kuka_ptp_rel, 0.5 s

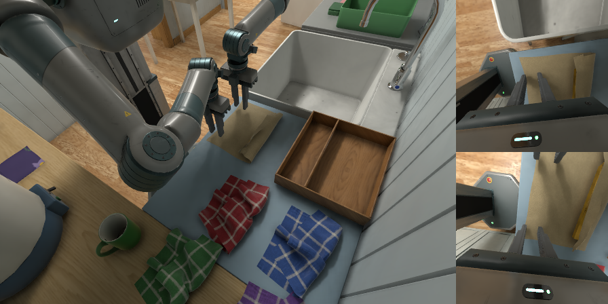R joints 61 14 -109 122 -128 85 26, 324 3 31, 0 0 -100, 100 -3 0, 30. L joints 56 41 -104 132 47 -82 5, 336 167 31, 0 0 -100, 100 -3 0, 30. Torso joints 879. Base. Camera 713 -423 669, -38 46 -81, 85 52 -11

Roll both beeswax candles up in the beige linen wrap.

R: PTP_REL {A1 -1.14, A2 0.02, A3 -0.80, A4 -1.65, A5 -1.38, A6 -1.14, A7 -0.77}
L: PTP_REL {A1 -1.30, A2 -0.28, A3 -0.48, A4 -1.80, A5 -1.46, A6 1.21, A7 -0.62}
